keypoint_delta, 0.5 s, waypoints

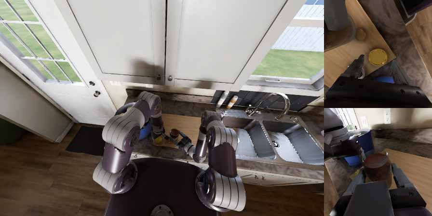R 104 791 356, -59 26 76, 79 0 61, 75. L -29 837 361, 0 100 0, -82 0 -58, 75. Base. Camera 906, 0 78 62, 100 0 0

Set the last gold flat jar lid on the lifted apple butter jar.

R500499500520499515481499484 L498530501 B500500500
